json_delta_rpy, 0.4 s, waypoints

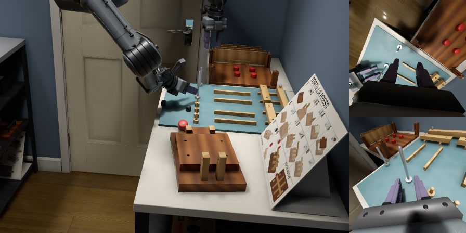R 359 131 62, 49 73 -47, 83 -56 0, 34. L 399 329 201, 0 0 -100, 82 57 0, 46. Base. Camera 684 -1498 759, -21 87 -45, 96 26 5

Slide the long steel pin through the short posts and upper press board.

{"right": {"position": {"x": 22.4, "y": 32.0, "z": -19.4}, "rotation": {"roll": 0.1, "pitch": 0.0, "yaw": 0.1}}, "left": {"position": {"x": 0.2, "y": 0.2, "z": -0.2}}, "base": {"forward": 0.0, "left": -0.1, "turn_left": 0.0}}
